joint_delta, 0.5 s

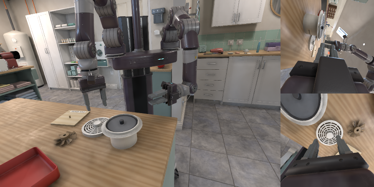R joints 28 20 41 99 1 20 139, 362 -347 123, 1 0 -100, 21 -98 0, 59. L joints -15 60 44 72 -66 -87 93, 423 -115 123, 17 -98 -3, 1 -3 100, 21. Torso joints 769. Base. Camera 940 -335 374, -89 29 -36, 33 94 -7

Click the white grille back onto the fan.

R532539529488490446477500 L500500500500500500499500 B500500500
